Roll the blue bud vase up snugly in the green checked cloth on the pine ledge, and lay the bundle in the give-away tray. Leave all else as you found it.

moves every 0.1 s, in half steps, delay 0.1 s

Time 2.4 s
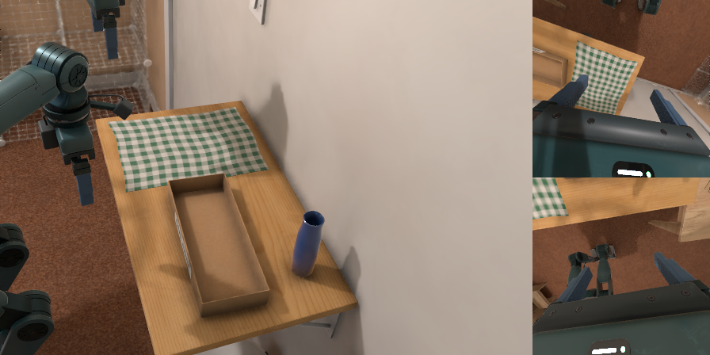C543 R441669419501600500544499410110e401624355 L434656510500600500455500589110e368616545

hold
B505499498
B516496494
B531492488
B544489483
B553487479
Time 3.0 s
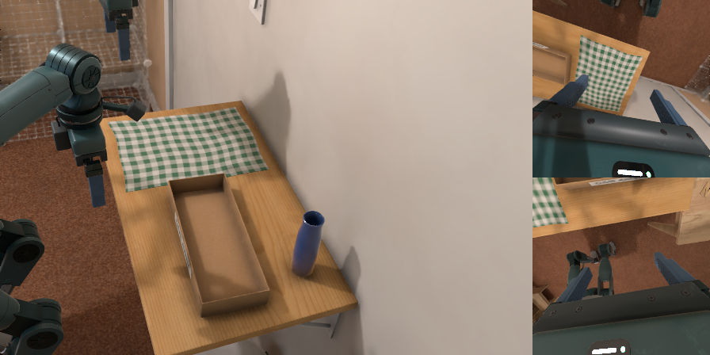C543 R452669417501600500541499409110e410624355 L447656509501600500458501591110e383616546

B554487479
B550488481
B540490484
B526493489
B510497495
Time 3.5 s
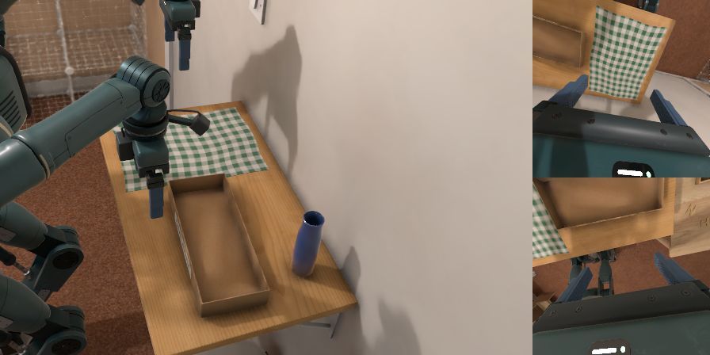C543 R474669415501600500535500406110e427624355 L475657506500600500464500593110e412616547

hold
hold
hold
hold
hold
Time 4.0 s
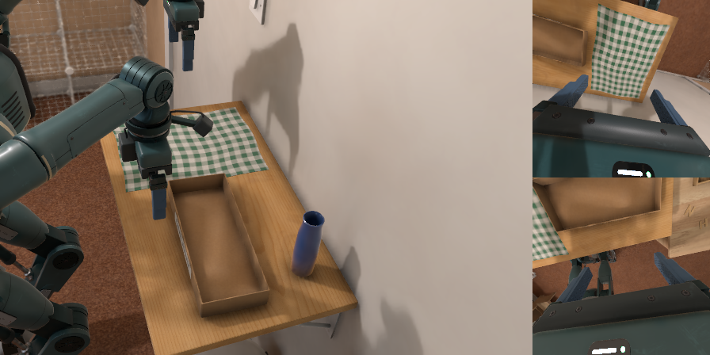C543 R473669414501600500535499406110e427624355 L474656506500600500464500593110e412616547

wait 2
R501500498
R505502494501504498500
R512504486503506495500
R517506480502510492500e488510489
R523508473503512490500e482508486
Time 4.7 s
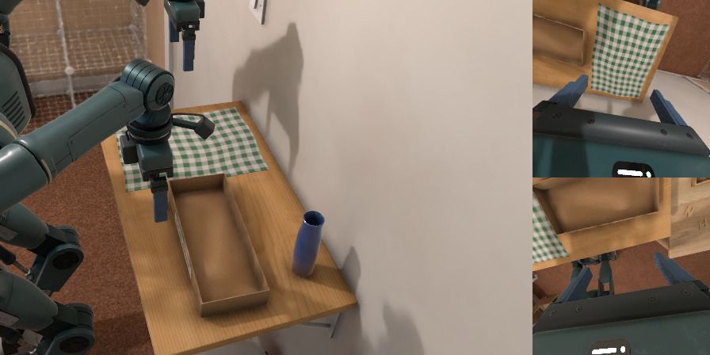C543 R474669413503600501533500406110e427625354 L474656506500600500464501593110e413616547

R528508467504516488500e483514485
R531512462505518487500e481524479
R535516457506518485500e481532477
R536520456506518483500e481536477
R540524458506520483500e483542476
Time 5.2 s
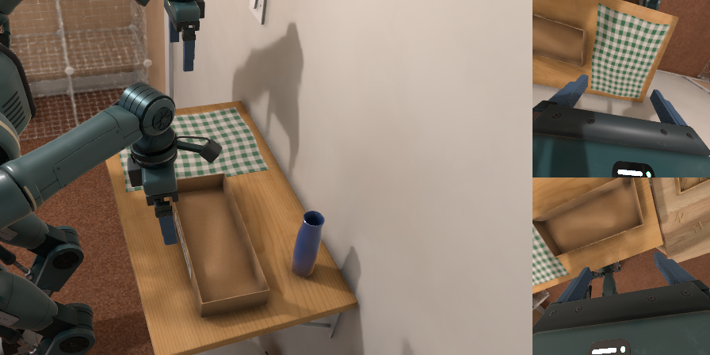C543 R482672403514599504519501402110e422630349 L474656506500600500464501593110e413616547

R542528458506520483500e487546477
R544532462506518483500e490550479
R545536469507516481500e495550484
R546538476507514481500e498554486
R548538486506512483500e507554490
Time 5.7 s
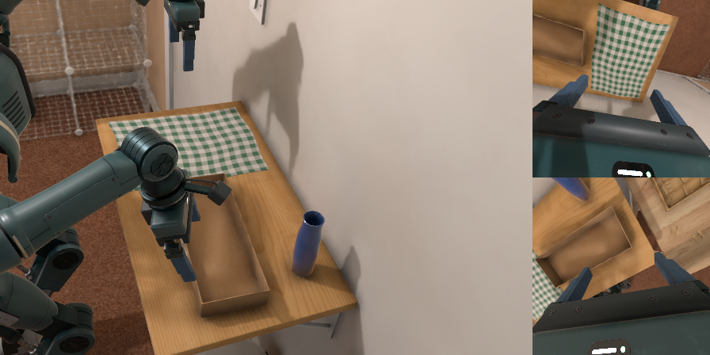C543 R494680393531595507502507400110e419643343 L474656506500600500464501593110e413616547

R551538497505508482500e515550497
R553538507503504481500e521550499
R552532518501502480500e525544504
R553526527501500480500
R551522535499496479500
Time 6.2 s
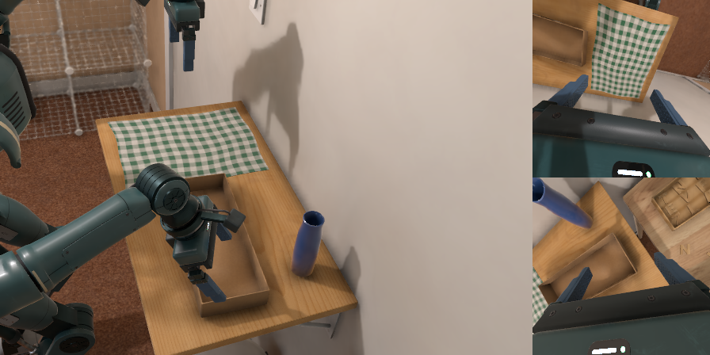C543 R509691393549587509497512401110e425659343 L474656506500600500464501593110e413616547

R551514542499494479500e536530514
R548506547497492480500e536518517 Le499496502
R544500550495492479500e538508517
R544494554494490477500e537504519 Le498500499
R537492551495490479500e534502517
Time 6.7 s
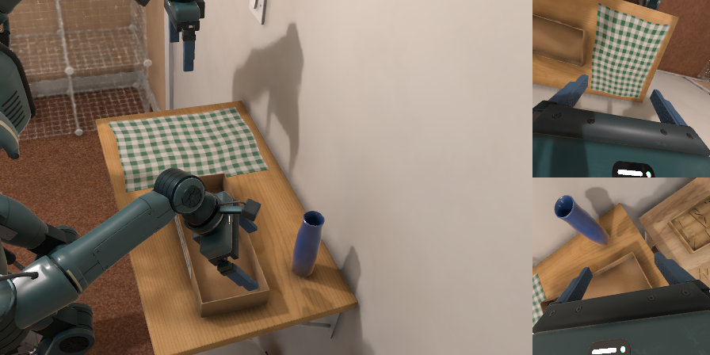C543 R522693405563577511506510401110e435664348 L474656506500600500464500593110e412615547

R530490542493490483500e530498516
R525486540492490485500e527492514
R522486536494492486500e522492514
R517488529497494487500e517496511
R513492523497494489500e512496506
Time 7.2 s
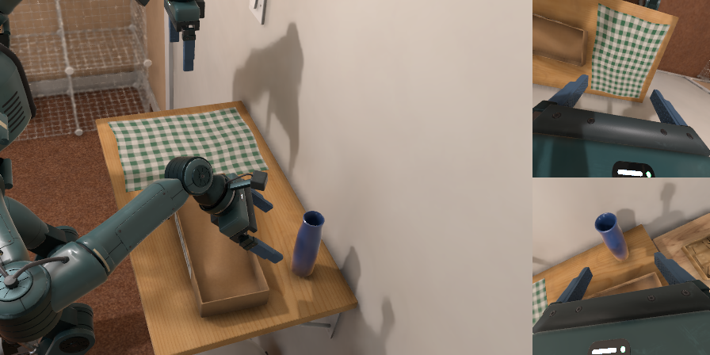C543 R529691415572568512514503401110e441663352 L474656506500600500464500593110e412615547

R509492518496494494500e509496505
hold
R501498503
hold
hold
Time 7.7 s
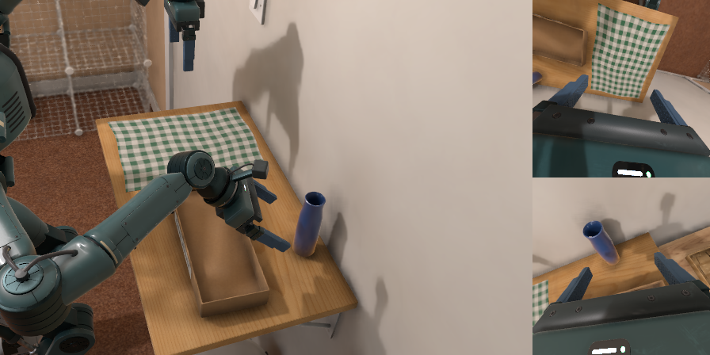C543 R531689419575565514518500402110e443662354 L474656506500600500464500593110e412615547

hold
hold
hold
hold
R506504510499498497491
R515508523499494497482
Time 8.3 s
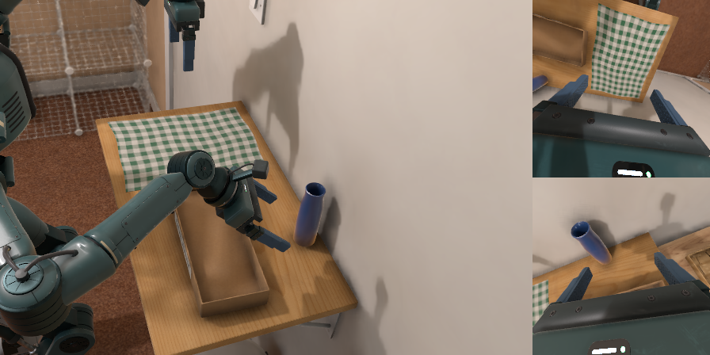C543 R531689419575565514518500402110e444662354 L474656506500600500464500593110e412615547

R528516541500486500500
R539520556500482500488
R545526561500482500500
R549532557500484500492
R551540544501490498500
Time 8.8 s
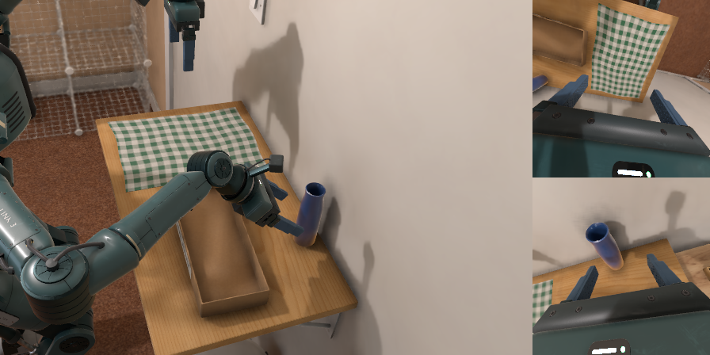C543 R539693431573564522529500404087e451664361 L474656506500600500464500593110e412615547

R551542533501494498500
R544538523
R536530514
R525520508
R513512505500500500497
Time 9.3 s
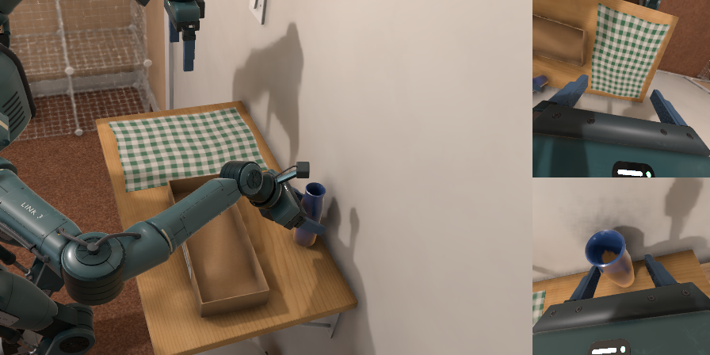C543 R552704439572564526535500406079e460668372 L474656506500600500464500593110e412615547

R506506501
hold
hold
R500500500500500500460
R500500500500500500460
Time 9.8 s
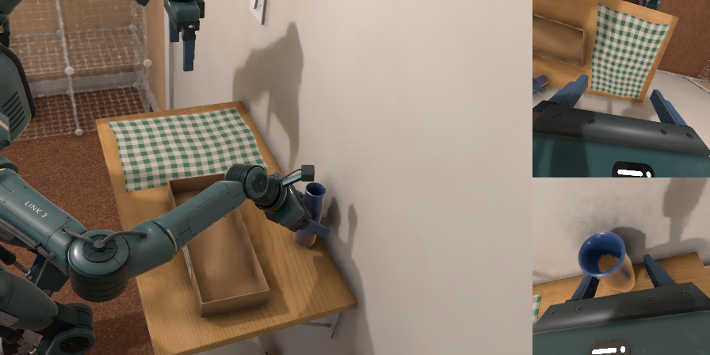C543 R553705440572564527535500406076e460668373 L474656506500600500464500593110e412615547

R500500500500500500463
hold
hold
hold
hold
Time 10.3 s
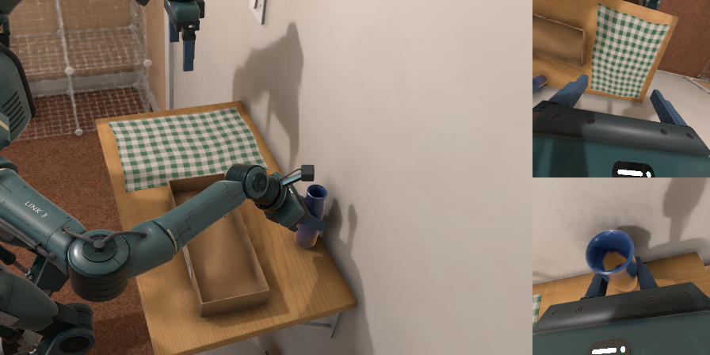C543 R553705440572564527535500406044e460668373 L474656506500600500464501593110e412615547

hold
R492482498502504505500 L494506504500496500495
R484462496505510512500 L486512509500490500490
R471436499509514518500e498468495 L477520518500484500500
R462424500510518523500e501460498 L470526523500478500495
R458434512511520526500 L467532526500474500500
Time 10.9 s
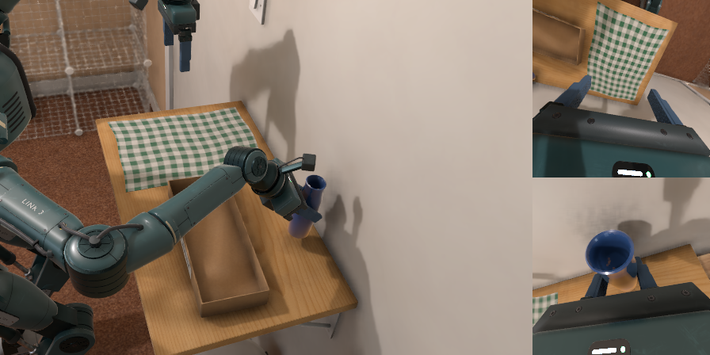C543 R547694439566571523525509403044e460663372 L470660509501600500454500589095e409615553

R455456531511520526500 L465534525500474500495
R453478548511520526500 L464534526500472500500
R453492557511520526500 L464532526499472502494
R450498562511520526500 L464532526499474502500
R448500561513520527500 L464534526500474500495
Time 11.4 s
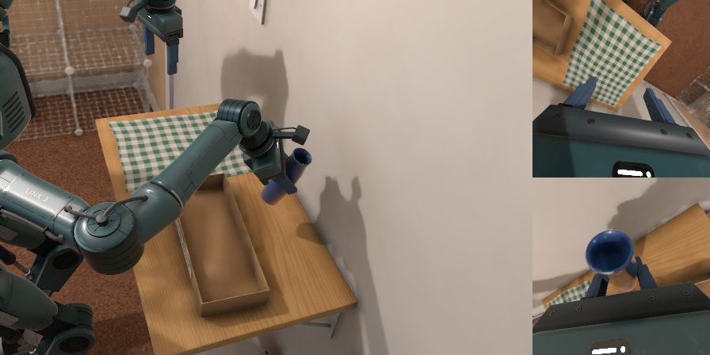C543 R536688450553582521505522403044e464659378 L461669515500600500435501576084e403615561

R444502561513518527500 L464534526500472500500
R435504561511518526500 L465532525500472500495
R429506564511520526500 L467532526500474500500
R424508564510520528500 L464532526500474500497
R423508562510520528500 L465532525500474500500
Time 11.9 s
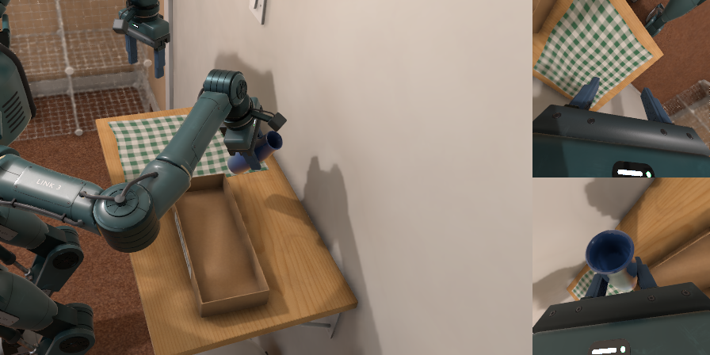C543 R517689468533592523478531408044e469658390 L451679523501600500416501555071e394616572

R427508559511518526500 L468530522499476502500e475500518
R441506549510514521500 L475524518501482503500
R458504534508510515500 L483514511502486501500
R477502518505506507500 L493506505
R493500505 L499502502
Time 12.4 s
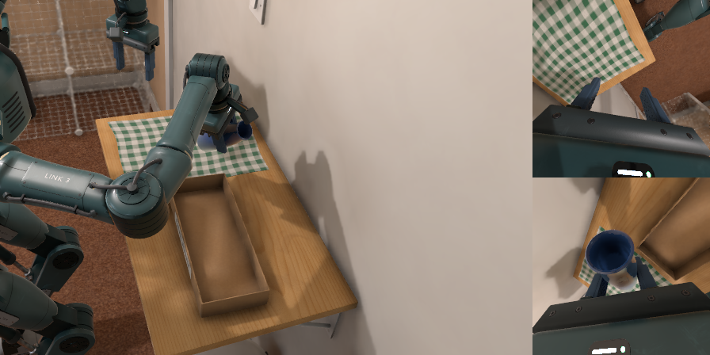C543 R503691479521594527462533414044e471659396 L445684527500600500409500541071e389616575

hold
hold
R488502510502502505500 L496502503500498500495
R476506521503506511500 L493506505500494500491
R456512538507512517500 L489510508500488500500
R440516550510516521500e506510523 L486514511500482500494
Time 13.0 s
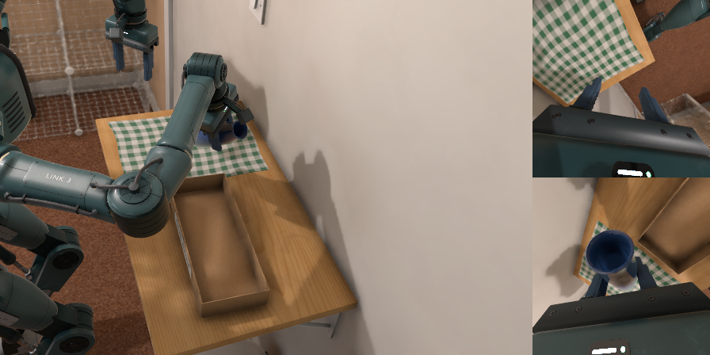C543 R499692483516595528457532416044e471660399 L444685528500600500408500538062e388617576

R430520556512518524500e506510528 L481518515500478500500
R430520558511520526500 L478520516500476500495
R434524554511520526500 L477520515500474500500
R444526548513520527500 L478520516500474500496
R453530539513520527500 L478522516500474500500
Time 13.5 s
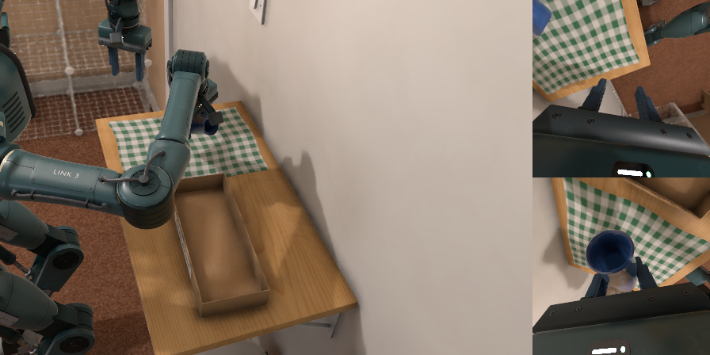C543 R481698497500593536436528429044e472665406 L439690531500600500402500517048e383618580

R461534532513520527500 L478520516500474500495
R464536531513518527500 L477520515500476500500
R467536528511518526500 L478520516500476500495
R472534524511520526500 L478520516500476500500e485522521
R477534518513520527500 L478520516500474500495e486532527
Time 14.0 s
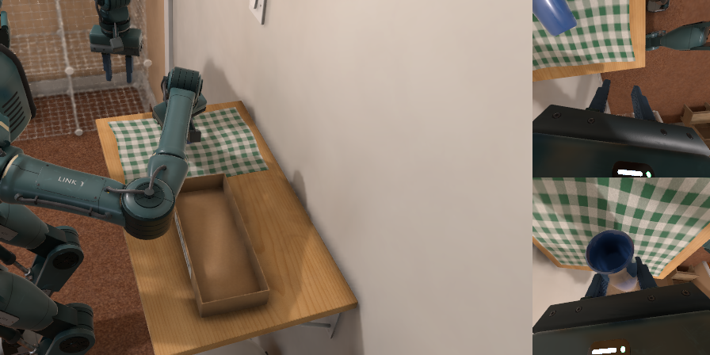C543 R471708506485587548418516445044e471675407 L433696536500600500400500494037e378621584

R487532511513520527500 L478522516500474500500e484526523
R495530506512518524500 L478522516500476500500e480524521
R498530504510516521500 L479518514500478500500e483522516
R499528502507512517500 L483516511500480500500e487524516
R499520502504508509500 L486512509502486501500e491522513
